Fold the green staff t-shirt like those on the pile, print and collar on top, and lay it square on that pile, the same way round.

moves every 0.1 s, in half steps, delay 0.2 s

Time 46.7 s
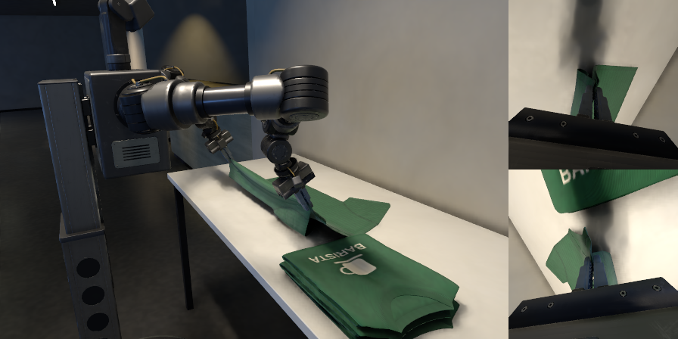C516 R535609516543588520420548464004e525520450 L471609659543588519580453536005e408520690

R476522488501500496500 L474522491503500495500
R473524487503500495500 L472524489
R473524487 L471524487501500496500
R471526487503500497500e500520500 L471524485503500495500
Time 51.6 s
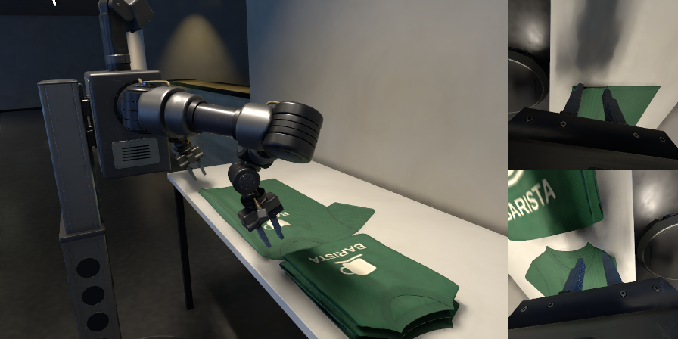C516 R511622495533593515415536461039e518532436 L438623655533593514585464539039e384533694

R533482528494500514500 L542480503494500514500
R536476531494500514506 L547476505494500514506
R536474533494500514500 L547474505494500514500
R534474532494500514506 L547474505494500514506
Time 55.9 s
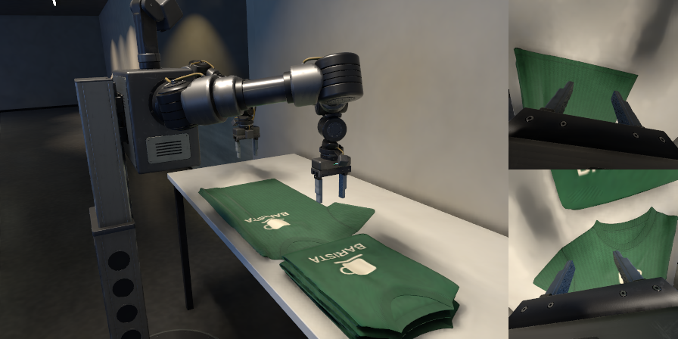C516 R555606525500600499409499459071e546513470 L490606668499600499591501542070e439514694

hold
R507510502 L507510502
R512522507 L514522506
R515532508 L517532508
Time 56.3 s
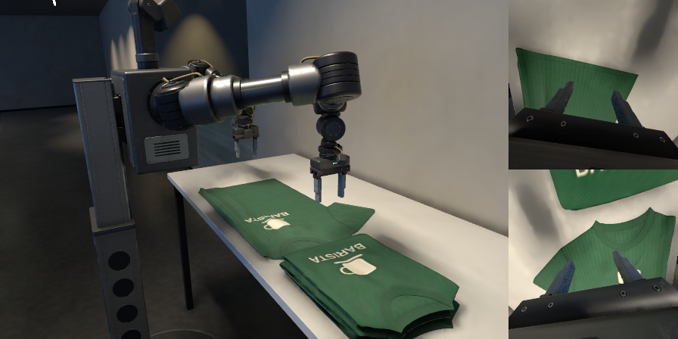C516 R554607525500600500409500459071e546514470 L489607667500600499591500542070e439514693

R517538508 L517538510
R516544506 L515546508
R515548508 L517548508
R514550506 L517548508
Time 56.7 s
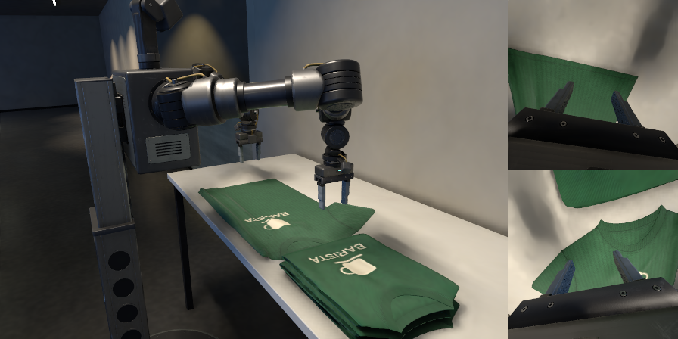C516 R557614527500600500409500459071e547519473 L492614669500600499591501542070e442519692

R512550505 L514550506
R509550504 L510550506502500499500
R507550504 L507550504
R505552503 L505552503
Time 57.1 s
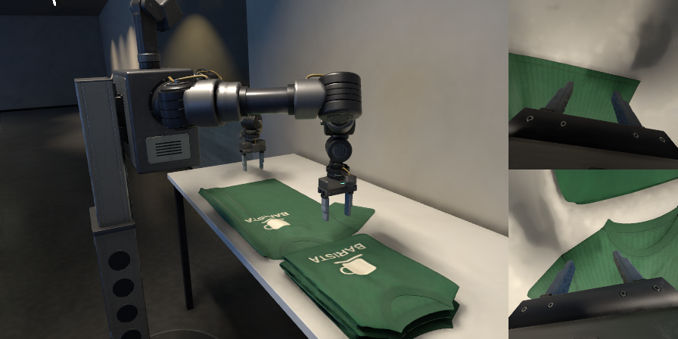C516 R560624528500600500409500459071e548526476 L495624670500600500591501542070e446526691

R504550501e501526510 L505552503e512524490
R502540501 L502540501e510516493
R501528502 L500526500e505518496
R498514501 L500514500e500514500
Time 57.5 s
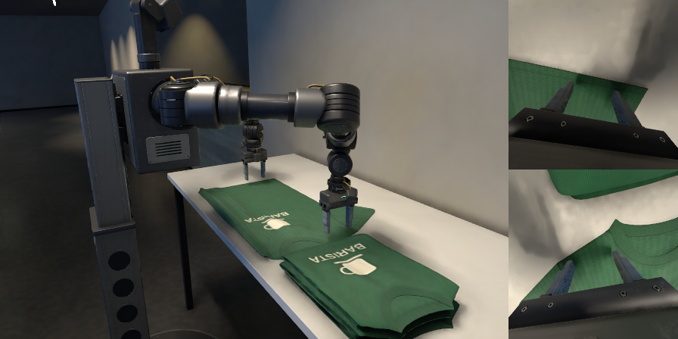C516 R561635528500600500409500459071e548532479 L496635671500600500591500542070e449531689

Le498506501
hold
R502498499
hold
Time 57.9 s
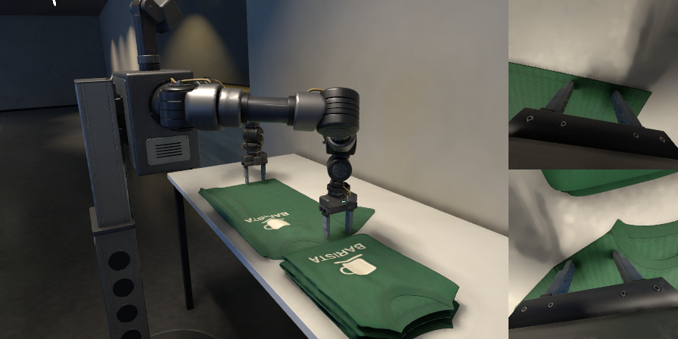C516 R561636528500600500409500459071e548533479 L497636671500600500591500542070e449533689

R500502500 L500502500500502500500
R500506500 L499506498
R500510500501500502500 L498510499
R500510500 L498510501
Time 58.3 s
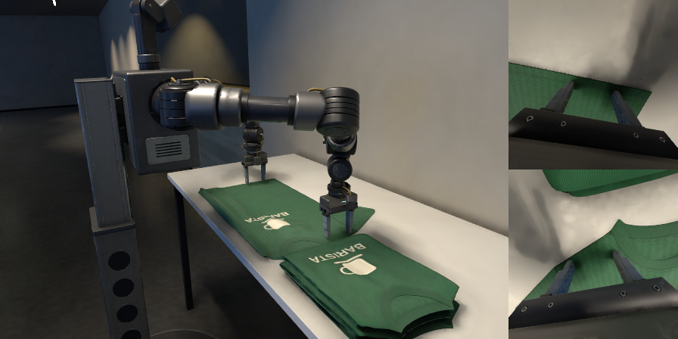C516 R561637528500600500409500459071e548534479 L497637671500600500591500541070e449534689

R500508500 L500508500
R500508500500500500497 L500506500
R500508500 L500508500
R500500500 L500500500
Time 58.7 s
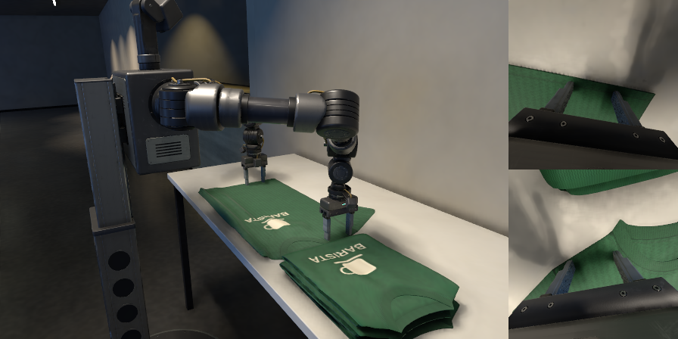C516 R561638528499600500409499459071e548535479 L496638671500600500591500541070e449535689

hold
hold
hold
hold
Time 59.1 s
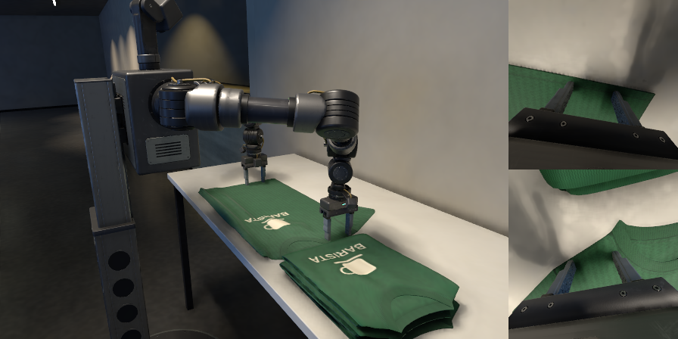C516 R561638528499600500409499459068e548535479 L496638671500600500591500541070e449535689

hold
R500500500500500500503
R500502500 L500502500
R500504500 L500504500
R500504500
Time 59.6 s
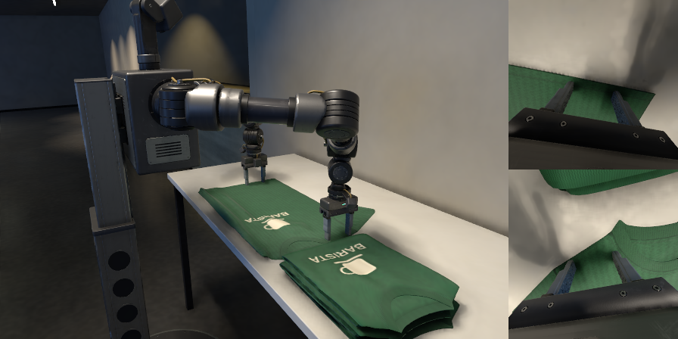C516 R561638528499600500409500459071e548535479 L496638671500600500591500541070e449535689

R500504500500500500497 L500504500
L500506500
R500506500500500500495 L500506500500500500496
R498506499
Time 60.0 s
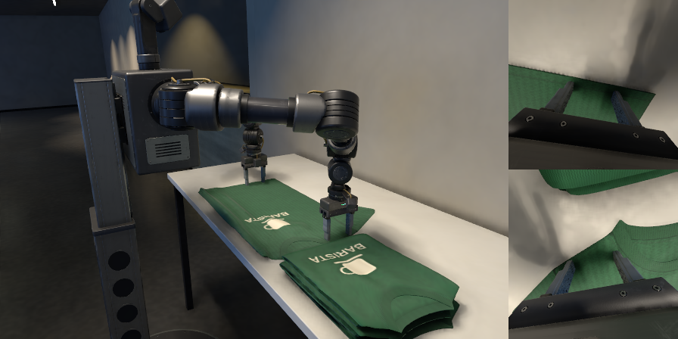C516 R561638528500600500409500459069e548535479 L496638671500600500591500541070e449535689

R495506497500500500495 L498506499500500500490
R495506497 L495506497
R495506497500500500496 L493506498500500500497
R495506495 L493506498
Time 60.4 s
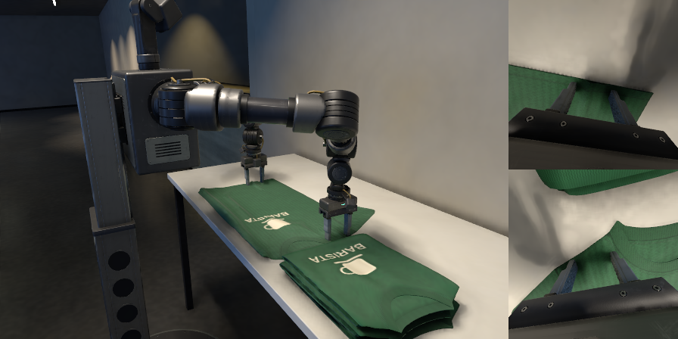C516 R560638528500600501409500459061e548535479 L496638670500600500591500541060e449535689

R495506497500500500495 L493506498500500500495
R493506496 L493506498
R495506497500500500496 L493506498500500500496
R495506497
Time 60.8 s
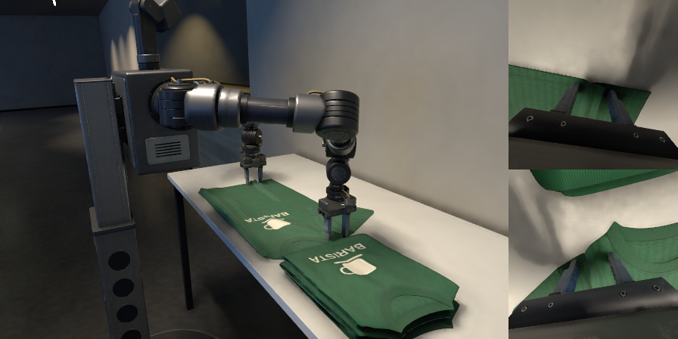C516 R559638528500600501409500459049e548535478 L495638670500600500591500541048e448535689

R495506497498500501495 L495506497499500502496
R493506496 L493506498
R493506496500500500496 L493506498500500500495
R493506496 L493506498
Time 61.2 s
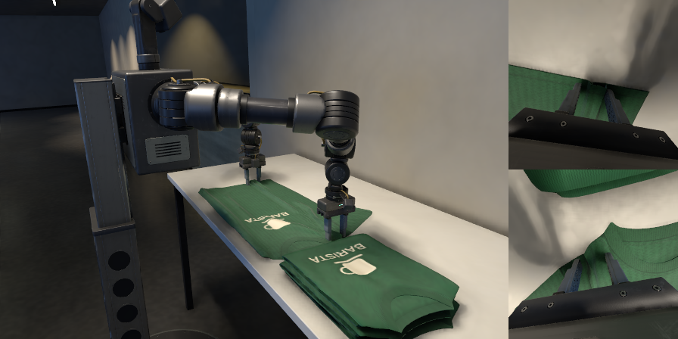C516 R558638527500600500409500459044e548535478 L494638670500600500591500541044e448535689

R495506495500500500496 L493506498500500500496
R495506497 L493506498
R495506497498500501495 L493506498501500502495
R493506496 L493506498
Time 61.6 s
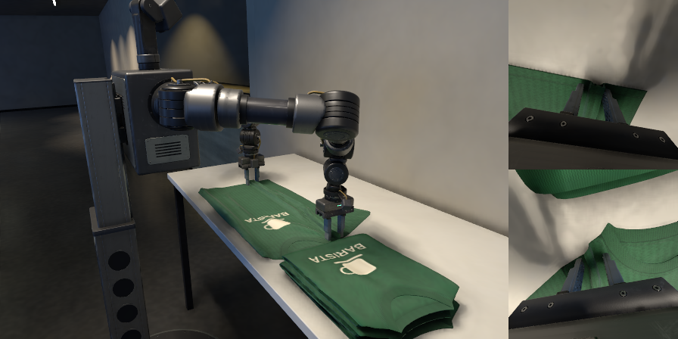C516 R557638527500600501409500459031e548535476 L493638669500600500591500541031e447535690

R495506495500500500496 L493506498500500500496
R493506496 L493506498
R493506496500500500495 L493506498498500501495
L493506498
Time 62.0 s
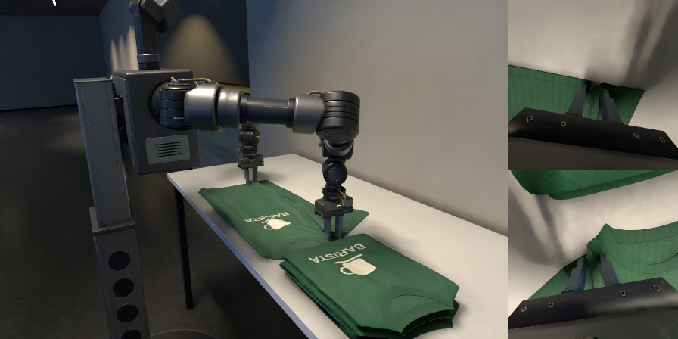C516 R556638526500600501409500459022e548535476 L492638669500600500591499541022e446535690

R495508497498500501496 L493506498501500502496
R495506495 L493506498
R493506496501500502495 L493508498500500500495
R493506496 L493506498
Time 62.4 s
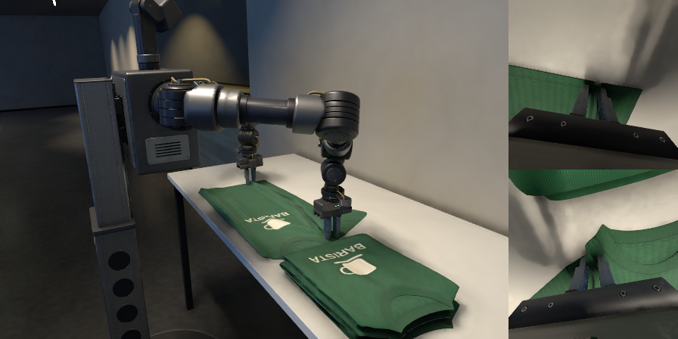C516 R555638526500600500409500459018e548535476 L491638668500600500591500541018e446535691

R493508496500500500496 L493506498498500501496
R493506496 L493506498
R495506495498500501497 L493506498501500502496
R495508495 L491506498
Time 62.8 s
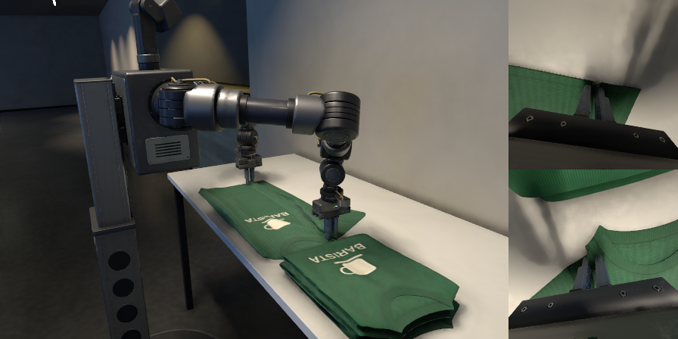C516 R554638526500600501409501459009e547535474 L490638668501600500591500541011e445535691

R495506495 L493506498
hold
R497508497
hold
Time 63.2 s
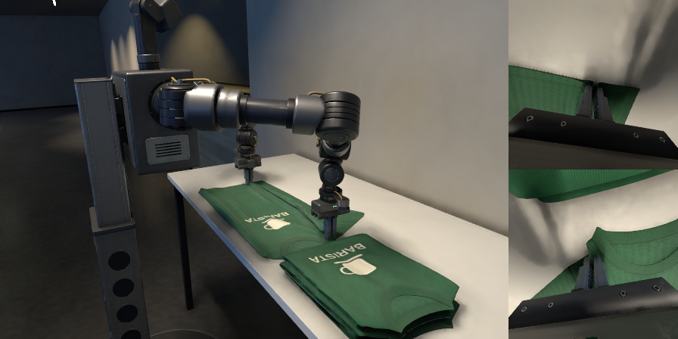C516 R554638525500600501409500459006e547535474 L489638667500600500591500541007e445535691

hold
R497506497
L498508499
hold
L498506499
R499508498
hold
R498506499
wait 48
R499508498 L498506499498500501500
R499508498498498501500
hold
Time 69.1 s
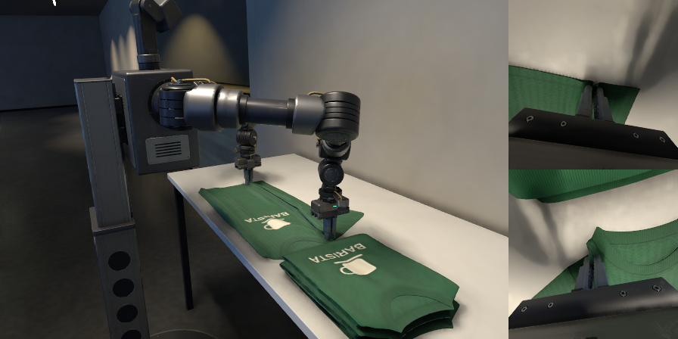C516 R554638525500600501409500459006e547535474 L489638667500600500591500541007e445535691

R499506498
R499504498 L496504499
R497500497 L494500500
R493496496499500502500 L491496498499500502500
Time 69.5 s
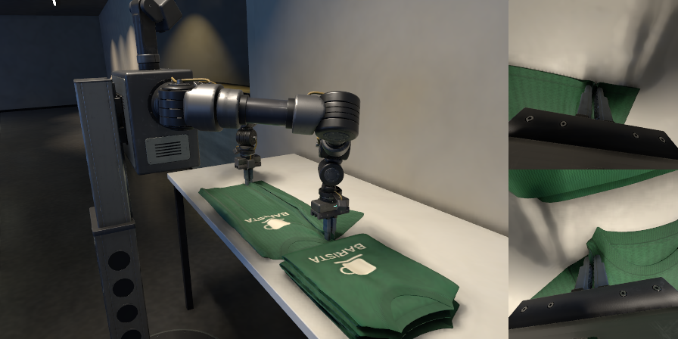C516 R554638525500600500409500458006e547535475 L489638667500600500591500541007e444535691

R490492494 L491492496
R486486494499500504500 L486486494499500504500
R483480490497500505500 L481480493498500507500
R478476488496500507500 L476474490496500507500
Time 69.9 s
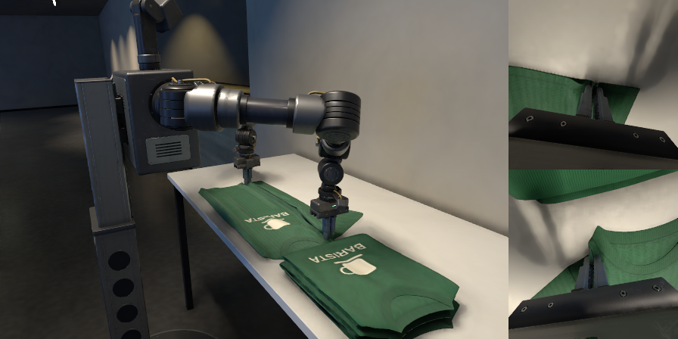C516 R552637524499600499409499458005e547534474 L488637667499600499591501541007e443534692

R476472488496500509500 L476472488496500507500
R473470487496500509500 L472472489496500509500
R473470487496500509500 L474472489496500509500
R473472487494500510500 L474470489496500509500
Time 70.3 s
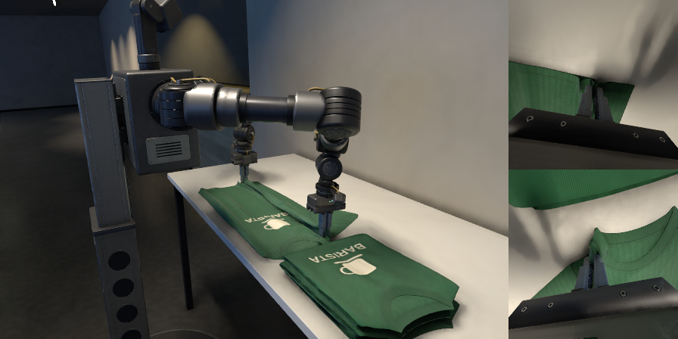C516 R547632522493600497409493458005e547531472 L483632665494600497591507541007e442531693

R474472489494500510500 L473470487496500509500
R474472489496500507500 L474472489496500509500
R474472489496500507500 L472472489496500509500
R473472487496500509500 L472472489494500510500
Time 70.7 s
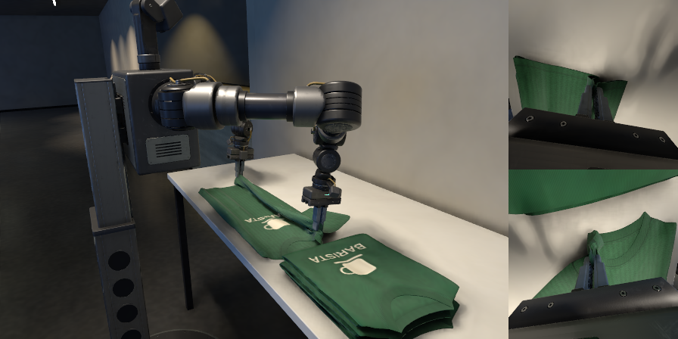C516 R541625519486599494410485459005e547528470 L477625662487599494590515541007e440527694

R473470487496500509500 L474470489496500509500e495480504
R473470487496500509500e499476496 L474472489496500509500e499466498
R474472489496500509500e499470502 L474472489496500509500e499466498
R478474489496500507500e499468502 L476474490496500507500e498472499
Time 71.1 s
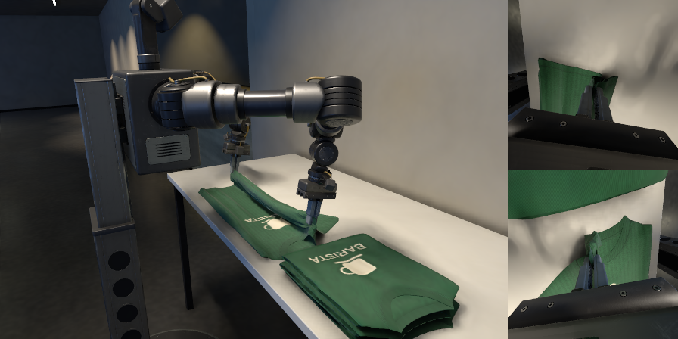C516 R536619517480598491411479459005e547524468 L471619660480598491589522540007e439523694

R481478491496500507500e499476502 L479478491496500507500
R483484492e498484501 L484482494
R488488493497500505500 L488488495499500504500
R495494495
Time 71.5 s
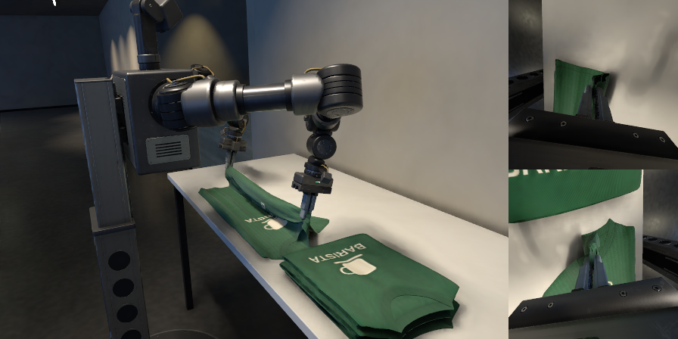C516 R532614515476596489412473460005e546519469 L467614658476596489588527540007e438519694

hold
R500500500 L500500500
hold
hold
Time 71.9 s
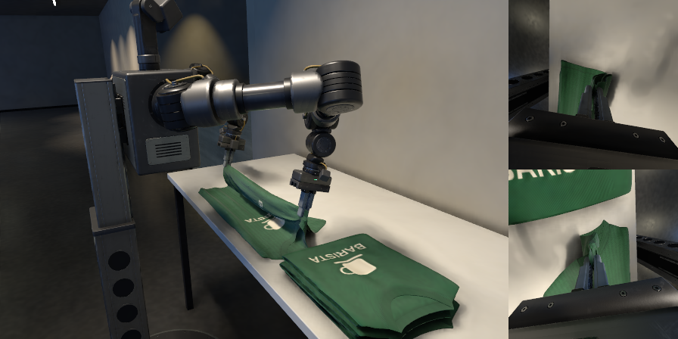C516 R531614514474596488413472460005e546518469 L466614657475596489588528540007e438518694

hold
R498492499 L497492497499500502500
R493486498 L495486495
R489482497501500502500 L490482494499500502500
R486482494499500504500 L486482494499500504500
